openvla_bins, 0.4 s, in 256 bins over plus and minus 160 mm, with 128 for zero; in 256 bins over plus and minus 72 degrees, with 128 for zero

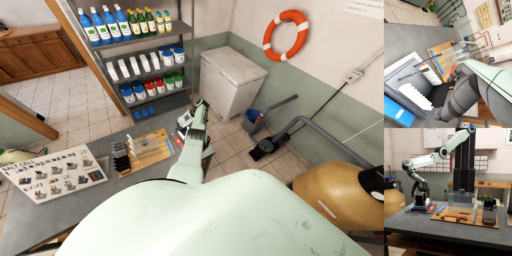R -73 -14 1017, -24 25 94, -81 47 -34, 64, tips 20 -1 149, 19 112 150, 8 52 87, -14 49 78. Base. Camera 940, 0 -58 -82

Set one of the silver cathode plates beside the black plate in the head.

128 121 119 128 128 128 142 128 128 128 128 128 128 128 128 129 128 128 129 128 128 128
